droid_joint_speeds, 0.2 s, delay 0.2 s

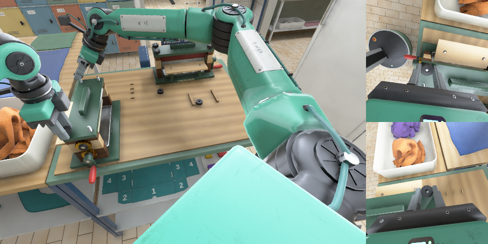R joints 99 40 -99 78 -65 52 -28, 766 -172 183, 33 55 -76, 86 -51 0, 28. L joints 103 13 -96 92 102 -87 138, 554 -41 165, 1 0 -100, 86 -51 1, 29. Torso joints 629. Base. Head -44 47. Camera 114 -56 534, 49 -47 -74, -69 -72 0

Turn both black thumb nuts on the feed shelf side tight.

[0.01, 0.01, -0.08, 0.03, 0.03, -0.07, -0.02, 1.00, 0.00, 0.00, 0.00, 0.00, 0.00, 0.00, 0.00, 1.00, 0.002, 0.000, 0.000, 0.00, 0.00, 0.00]
